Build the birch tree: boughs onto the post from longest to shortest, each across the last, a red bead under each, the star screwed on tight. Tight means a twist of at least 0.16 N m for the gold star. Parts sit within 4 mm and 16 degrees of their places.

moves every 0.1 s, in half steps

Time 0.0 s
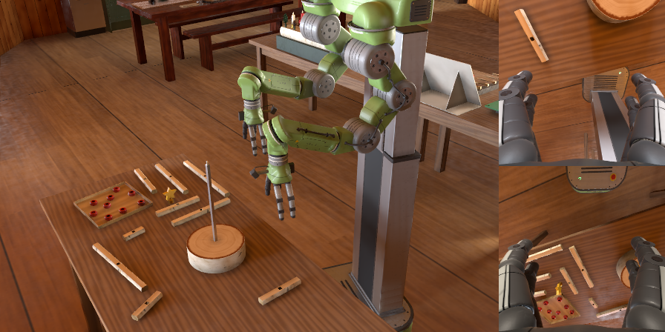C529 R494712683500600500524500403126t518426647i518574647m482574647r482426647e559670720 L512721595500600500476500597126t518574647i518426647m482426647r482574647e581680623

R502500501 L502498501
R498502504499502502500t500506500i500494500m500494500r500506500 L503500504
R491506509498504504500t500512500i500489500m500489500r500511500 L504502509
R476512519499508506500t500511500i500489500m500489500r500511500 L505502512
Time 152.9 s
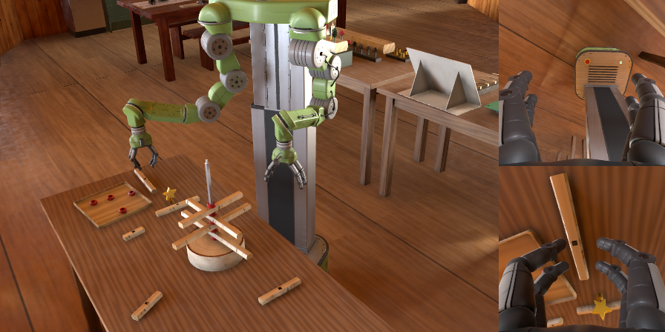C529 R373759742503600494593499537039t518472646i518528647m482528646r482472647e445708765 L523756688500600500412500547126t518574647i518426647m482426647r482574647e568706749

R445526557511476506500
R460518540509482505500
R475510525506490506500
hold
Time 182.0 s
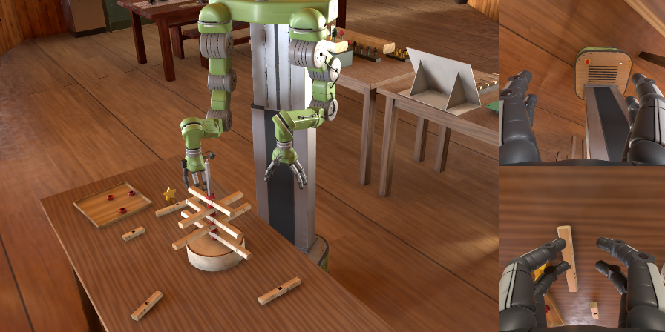C529 R433759686496600498553500415039t519472646i518527647m482527646r482473647e458719758 L523756688500600500412500547126t518574647i518426647m482426647r482574647e568708748

R468528538506496494500
R481518524502498496500
R492508511501500498500
hold
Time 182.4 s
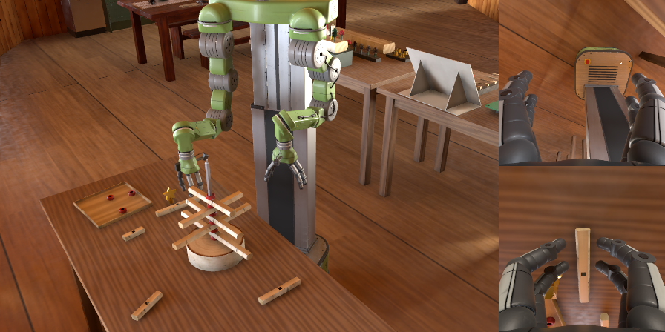C529 R428764692500600500554500416039t519472646i518527647m482527646r482473647e458719761 L523756688500600500412500547126t518574647i518426647m482426647r482574647e568708748

hold
hold
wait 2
R501498498
hold
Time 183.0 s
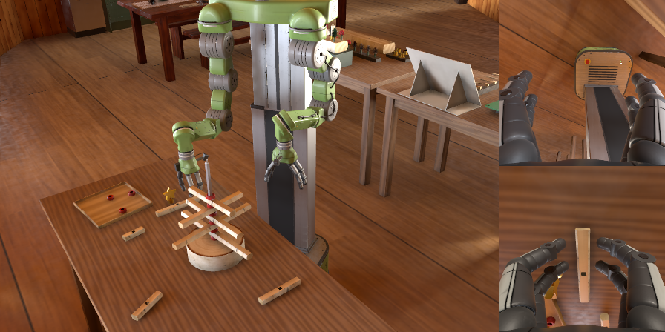C529 R428764692500600500554500416039t519472646i518527647m482527646r482473647e458719760 L523756688500600500412500547126t518574647i518426647m482426647r482574647e568708748

hold
hold
R502512501
R502524501
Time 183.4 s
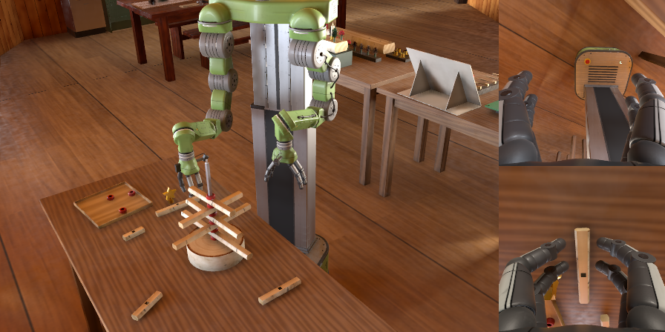C529 R428765691500600500554500416039t519472646i518527647m482527646r482473647e458719760 L523756688500600500412500547126t518574647i518426647m482426647r482574647e568708748

R503540499
R503548499
R502542501
R501528503
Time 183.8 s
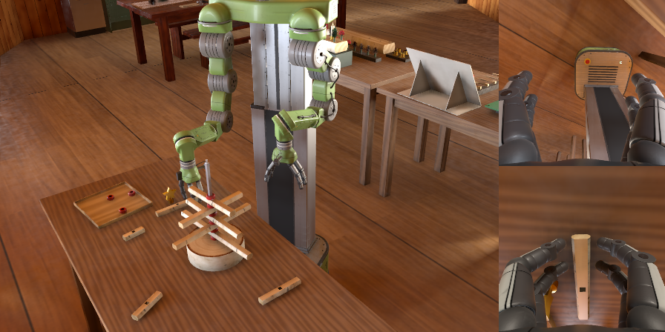C529 R429774691500600501554500416039t519472646i518527647m482527646r482473647e458721761 L523756688500600500412500547126t518574647i518426647m482426647r482574647e568708748

R499514502
hold
hold
R502498501
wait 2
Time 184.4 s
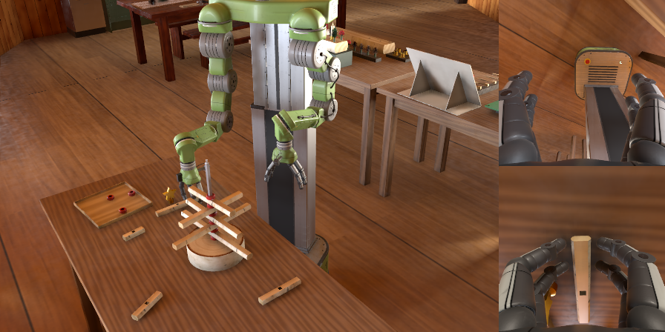C529 R429775691500600500554500416039t519472646i518527647m482527646r482473647e458721762 L523756688500600500412500547126t518574647i518426647m482426647r482574647e568708748

Rt500505500i500494500m500495500r500506500
Rt500510500i500489500m500489500r500511500
Rt500511500i500493500
Rt500506499i500490497m500491498r500510497
